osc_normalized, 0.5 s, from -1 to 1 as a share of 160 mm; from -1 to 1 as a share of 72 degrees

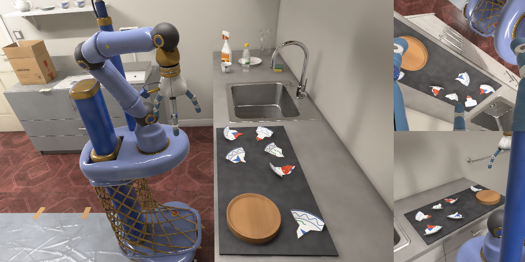R 218 -252 354, 0 0 -100, 0 100 0, 142, tips 0 -82 147, 71 41 147, -71 41 147. Base. Camera 287 -928 767, -1 82 -57, 100 -4 -7

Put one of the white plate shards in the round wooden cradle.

[0.000, 0.002, 0.000, 0.000, 0.000, 0.000, -1.00, 0.000, 0.000, 0.000, 0.000, 0.000, 0.000, 0.000, 0.000, 0.000, 0.291, 0.648, -0.059]
